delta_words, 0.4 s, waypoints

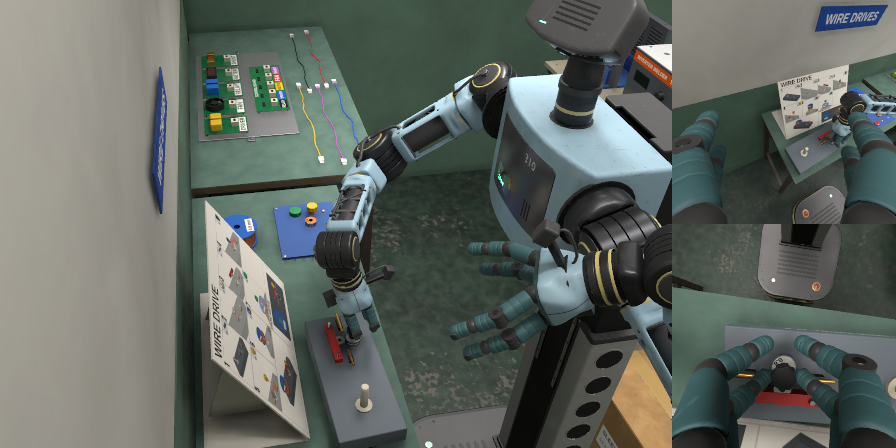R 63 967 887, 23 97 8, 33 0 -95, 18, tips 19 -17 131, 19 17 131, -19 18 132, -19 -19 132. L 174 546 545, -81 51 30, 29 -10 95, 112, tips 19 66 131, 19 -66 131, -19 -66 131, -19 66 131. Base. Camera 1056, 1 62 78, 100 -1 0

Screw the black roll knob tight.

R left 4 near 17 tipnear 1 cw 63 open 1t500500500i500501500m500493497r500508497 L right 0 tipaway 0 B500500500
